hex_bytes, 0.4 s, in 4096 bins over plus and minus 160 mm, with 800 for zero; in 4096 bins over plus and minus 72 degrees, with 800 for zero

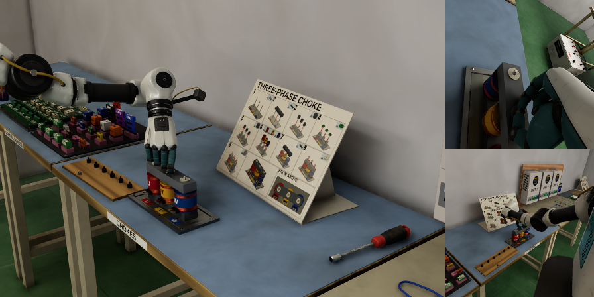R -137 563 1326, 0 100 0, 12 0 -99, 0, tips 17 35 106, 19 55 107, 7 45 63, -10 42 56, -22 42 51. Base. Camera 663, 0 35 94, 100 1 0

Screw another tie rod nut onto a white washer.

7FD7FF800803803804F567EA79481E7EF85D826800800800800800800800800800800800800
